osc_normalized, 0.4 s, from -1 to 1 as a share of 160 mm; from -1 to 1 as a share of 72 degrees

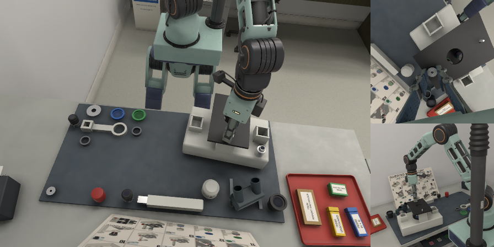R 481 187 184, 0 0 -100, -91 41 0, 25. Base. Camera 862 57 767, -56 -1 -83, -9 99 5

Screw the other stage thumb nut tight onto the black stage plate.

[0.000, 0.000, 0.000, 0.000, 0.000, 0.000, 0.42, 0.000, 0.000, 0.000]
